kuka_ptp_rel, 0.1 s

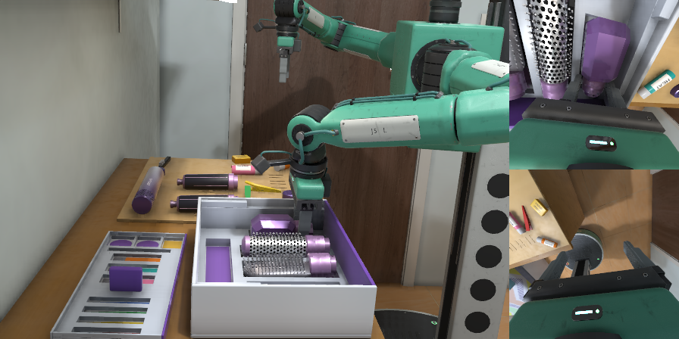R joints 97 57 -77 123 -77 103 -113, 458 -252 242, 0 0 -100, 0 -100 0, 110. L joints 90 102 -104 124 90 -73 33, 359 486 40, 4 -17 -99, 20 -97 17, 48. Torso joints 567. Base. Camera 338 1508 448, 11 -95 -28, -99 -12 5

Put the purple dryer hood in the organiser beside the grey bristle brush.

L: PTP_REL {A1 0.03, A2 0.19, A3 0.06, A4 0.19, A5 -0.09, A6 0.15, A7 -0.01}
L: GRIP(56.5)
